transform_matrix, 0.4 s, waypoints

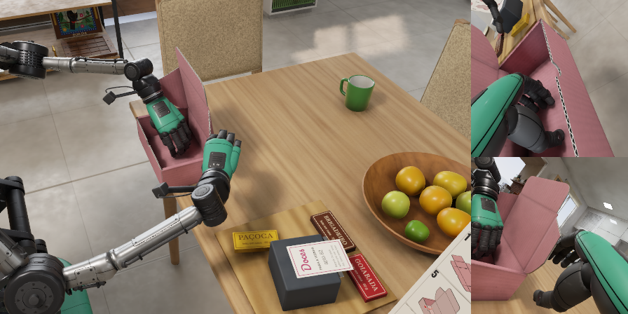R 591 -182 880, 37 60 -71, 38 60 70, 51, tips 14 13 125, 20 79 125, 4 80 125, -13 80 122, -28 82 109. L 543 21 773, 18 2 -98, -14 99 -1, 41, tips 15 -18 125, 21 -73 125, 4 -76 125, -13 -76 122, -28 -79 110. Base. Camera 255 -929 1591, 35 67 -65, 90 -43 3
right matrix: -0.847 0.377 0.374 0.591 0.531 0.603 0.595 -0.182 -0.001 0.703 -0.711 0.880; gripper: 0.051; thumb: 0.014 0.013 0.125; index: 0.020 0.079 0.125; middle: 0.004 0.080 0.125; ring: -0.013 0.080 0.122; little: -0.028 0.082 0.109
left matrix: -0.973 -0.141 0.183 0.543 -0.140 0.990 0.017 0.021 -0.183 -0.009 -0.983 0.773; gripper: 0.041; thumb: 0.015 -0.018 0.125; index: 0.021 -0.073 0.125; middle: 0.004 -0.076 0.125; ring: -0.013 -0.076 0.122; little: -0.028 -0.079 0.110
base: 0.000 0.000 0.000

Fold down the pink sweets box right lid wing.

right matrix: -0.795 0.429 0.428 0.568 0.607 0.566 0.559 -0.139 -0.002 0.704 -0.710 0.880; gripper: 0.053; thumb: 0.015 0.013 0.125; index: 0.021 0.081 0.125; ring: -0.013 0.081 0.122; little: -0.028 0.083 0.109
left matrix: -0.974 -0.143 0.177 0.543 -0.141 0.990 0.025 0.023 -0.179 0.000 -0.984 0.764; gripper: 0.045; thumb: 0.016 -0.018 0.125; index: 0.022 -0.080 0.126; middle: 0.004 -0.075 0.125; little: -0.028 -0.078 0.110
base: 0.000 0.000 0.001
